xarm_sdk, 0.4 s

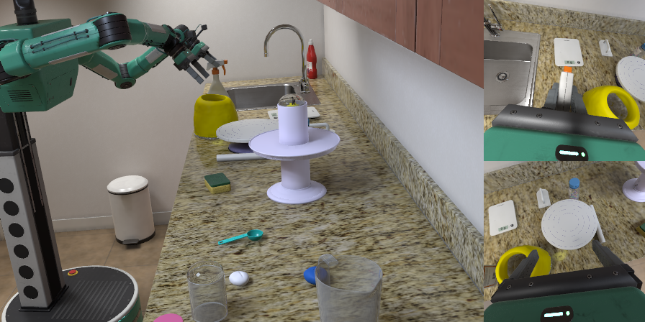R 657 116 275, 64 -1 -77, 2 -100 3, 110. L 637 513 254, 74 -1 -67, -1 -100 0, 24. Base. Camera 1128 -1950 687, -16 93 -34, 99 14 -8
right.set_servo_cartesian([657.2, 115.7, 275.3, 177.4, -39.8, 2.8])
right.set_gripper_position(850)
left.set_servo_cartesian([637.0, 512.5, 254.3, 179.7, -47.6, -0.3])
left.set_gripper_position(185)
base.move(0.0, 0.0, 0.0)

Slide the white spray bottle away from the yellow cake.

right.set_servo_cartesian([656.9, 115.1, 275.7, 177.5, -39.8, 2.8])
left.set_servo_cartesian([694.9, 536.5, 269.8, 179.6, -48.1, -0.2])
left.set_gripper_position(138)
base.move(0.0, 0.1, 0.0)
